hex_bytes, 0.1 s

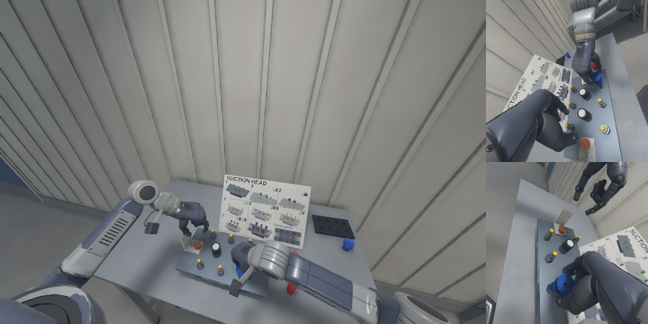R -3 618 275, 2 100 -2, -64 3 77, 23, tips 15 19 124, 15 72 125, 6 43 72, -10 40 64, -21 39 58. L -165 523 356, 0 100 0, -96 0 -27, 22, tips 15 -21 124, 15 -73 125, 6 -43 74, -10 -40 66, -21 -39 60. Base. Camera 765, 0 54 84, 100 0 0

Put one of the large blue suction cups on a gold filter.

7FE7FD810800800800C98800800800800800800800800800800800800800800800800800800800800800C62800800800800800800800800800800800800800800800800800800
